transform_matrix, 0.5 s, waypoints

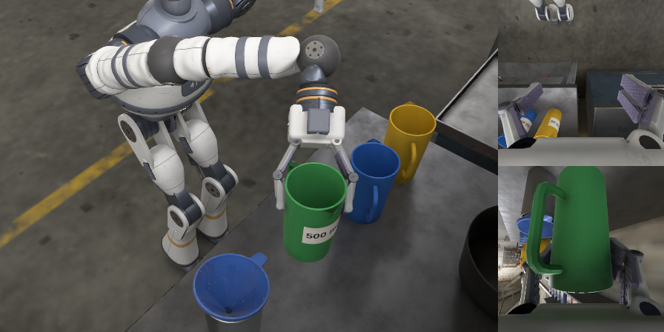R 641 -277 228, 51 -67 -54, 79 61 -1, 85. L 342 220 231, 0 0 -100, 0 100 0, 120. Camera 867 -682 831, -44 50 -75, 76 65 -1
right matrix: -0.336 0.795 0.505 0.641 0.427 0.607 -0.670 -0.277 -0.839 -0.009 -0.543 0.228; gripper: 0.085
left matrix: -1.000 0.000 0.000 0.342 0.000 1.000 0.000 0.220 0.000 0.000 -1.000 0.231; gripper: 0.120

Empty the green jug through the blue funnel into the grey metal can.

right matrix: -0.335 0.795 0.506 0.640 0.428 0.607 -0.670 -0.277 -0.839 -0.009 -0.543 0.229; gripper: 0.076
